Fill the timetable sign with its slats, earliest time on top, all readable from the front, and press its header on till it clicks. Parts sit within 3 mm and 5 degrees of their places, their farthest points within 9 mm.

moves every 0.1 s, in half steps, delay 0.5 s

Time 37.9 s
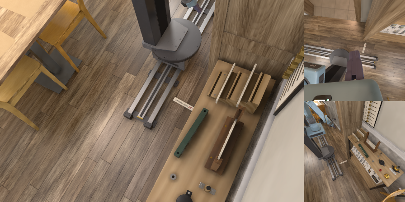C566 R524750470551585492485499401000e484644525

R500510500e500510500
R500518500e501520502
R500524500e501526502
R500528500e500530502
R500536500e500536500
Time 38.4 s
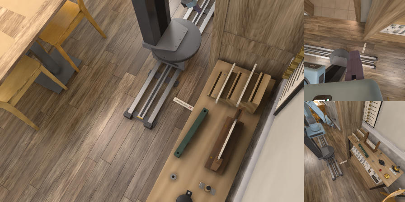C566 R524750470551585492485499401000e484644525

R500542500e500540498
R500546500e499542496
R500552500e496546491
R500546500e497544495
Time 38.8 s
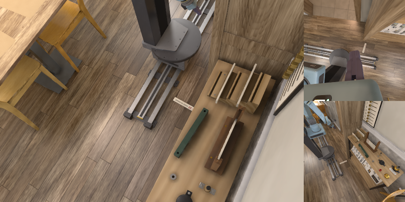C566 R524755470551585492485499401000e484647525

R500540500e500540500
R500538500e501538502
R500540500e501540502
R500538500e501540502
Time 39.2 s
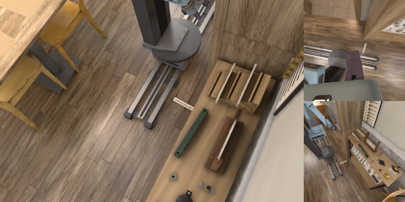C566 R524764470552585492485499401000e483656524

R500540500e500540500
R500540500e500540500
R500540500e500540500
R500538500e500540502
